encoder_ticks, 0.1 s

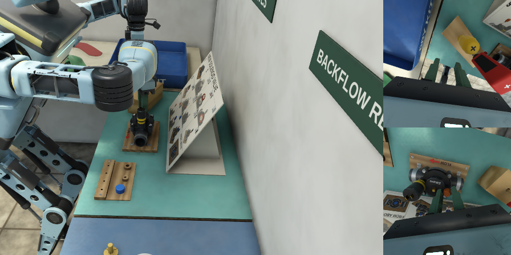R joints 124 17 -93 108 93 -87 -117, 425 -11 110, 0 0 -100, -46 89 0, 22. L joints 126 64 -80 136 -77 99 -93, 359 257 183, 0 0 -100, 24 -97 0, 37. Torso joints 363. Base. Camera 580 -1047 703, 2 84 -54, 100 3 8
3455,2239,992,3273,3100,1056,719,22,3482,2775,1141,3592,1174,3175,992,37,363,0,0,2048

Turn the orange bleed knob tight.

3447,2240,1001,3272,3095,1048,410,8,3482,2775,1142,3592,1174,3175,993,37,363,0,0,2048
